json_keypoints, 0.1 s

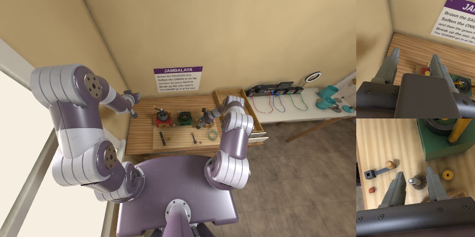R 487 -236 968, 4 59 -81, 100 -8 -1, 40. L 536 215 1297, 82 5 -57, 6 -100 0, 60. Base. Camera 12 -7 1840, 52 -5 -85, -10 -100 0
{"right": {"points": [482.1, -307.0, 1065.1, 457.1, -234.1, 968.4, 516.4, -238.8, 967.9]}, "left": {"points": [437.6, 209.4, 1365.3, 538.2, 175.1, 1296.7, 533.6, 255.0, 1296.8]}, "base": [0.0, 0.0, 0.000]}

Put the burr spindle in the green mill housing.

{"right": {"points": [482.7, -299.3, 1057.0, 458.0, -226.4, 960.2, 517.3, -231.2, 959.8]}, "left": {"points": [437.6, 209.4, 1365.3, 538.1, 175.1, 1296.6, 533.6, 255.0, 1296.7]}, "base": [0.1, 0.1, 0.000]}
